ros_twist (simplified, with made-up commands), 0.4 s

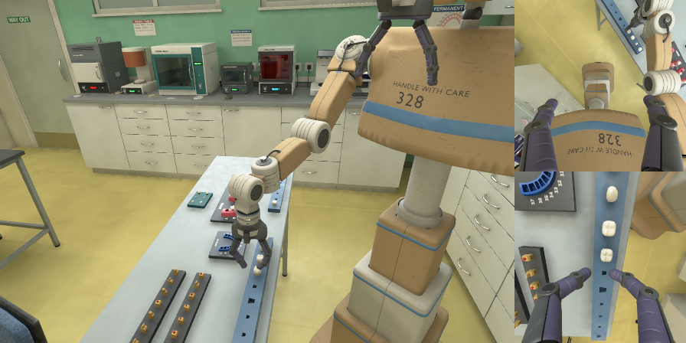R 514 -234 87, 2 5 -100, -62 79 2, 26, tips 0 -22 146, 0 21 146. L 280 -43 575, 0 0 -100, 0 -100 0, 126, tips 0 75 146, 0 -74 147. Base. Camera 886 217 679, -59 -66 -46, -73 68 -3

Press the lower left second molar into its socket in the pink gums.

right_twist: {linear: {x: -0.034, y: -0.003, z: -0.004}, angular: {x: -0.05, y: 0.05, z: -0.01}}
right_gripper: {position: 0.027}
right_thumb: {thumb_x: 0.000, thumb_y: 0.000, thumb_z: 0.000}
right_index: {index_x: 0.000, index_y: 0.000, index_z: 0.000}
left_twist: {linear: {x: 0.001, y: 0.000, z: 0.000}, angular: {x: 0.00, y: 0.00, z: 0.00}}
left_gripper: {position: 0.126}
left_thumb: {thumb_x: 0.000, thumb_y: 0.000, thumb_z: 0.000}
left_index: {index_x: 0.000, index_y: 0.000, index_z: 0.000}
cmd_vel: {linear: {x: 0.000, y: 0.000}, angular: {z: 0.000}}
